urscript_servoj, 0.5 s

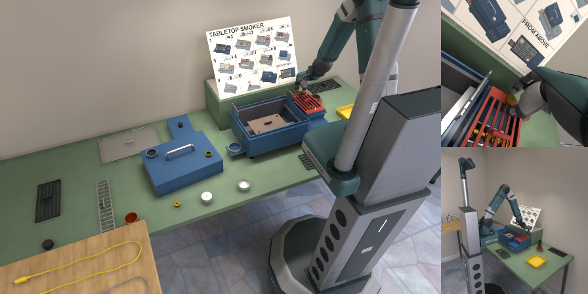R joints 4 27 131 -16 0, 531 -20 156, 1 0 -100, 100 -8 1, 16, tips 12 25 125, 19 66 126, 7 45 69. Torso joints 650. Base. Camera -532 672 960, 70 -18 -69, -28 -96 -3
servoj([0.0740, 0.4751, 2.2836, -0.2734, 0.0046])
rq_move(213)
set_thumb([0.012, 0.025, 0.125])
set_index([0.019, 0.066, 0.126])
set_middle([0.007, 0.045, 0.069])
set_torso([0.650])
set_base([0.000, 0.000, 0.0000])

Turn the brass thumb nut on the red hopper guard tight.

rq_move(255)
set_thumb([0.012, 0.047, 0.123])
set_index([0.022, 0.044, 0.121])
set_middle([0.007, 0.045, 0.068])
set_base([0.000, 0.000, -0.0005])
